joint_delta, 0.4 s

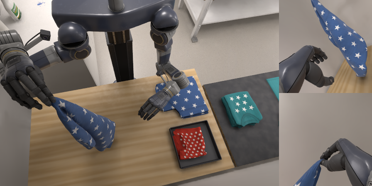R joints 74 92 -26 109 88 -56 20, 446 -234 1460, 78 37 -50, 45 21 87, 0, tips 15 41 125, 23 52 126, 9 53 127, -13 47 122, -28 49 109. L joints 43 12 -39 122 73 -73 -43, 422 40 1077, 35 -61 -71, -35 61 -71, 57, tips 15 -11 125, 21 -83 125, 4 -83 125, -13 -83 122, -27 -85 109. Torso joints 608. Base. Camera 645 -47 1852, -39 10 -92, 22 97 1

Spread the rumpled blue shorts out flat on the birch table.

R500500500500500500501500t505541475i496475487m496485492r500501500l500500500 L500499500500500500500500t500500500i500500500m500499500r500500500l499501500 B500500500
